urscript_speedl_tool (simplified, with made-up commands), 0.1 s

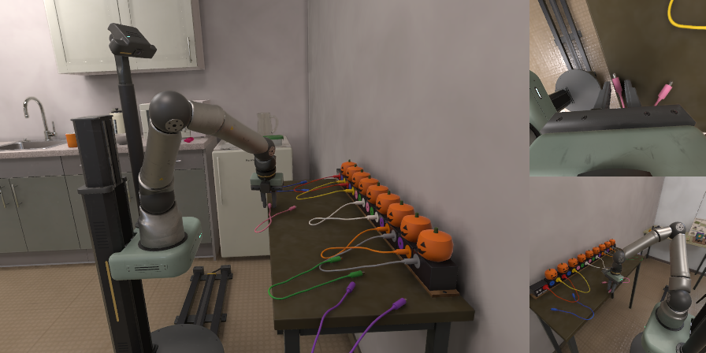R -1 403 1104, 5 96 26, 98 0 -20, 24. Base. Camera 418, -1 26 97, 100 5 0

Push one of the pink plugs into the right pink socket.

speedl(in_tool([0.000, 0.000, 0.000, 0.00, 0.00, 0.00]), a=5)
rq_move(254)
set_base([0.000, 0.000, 0.00])
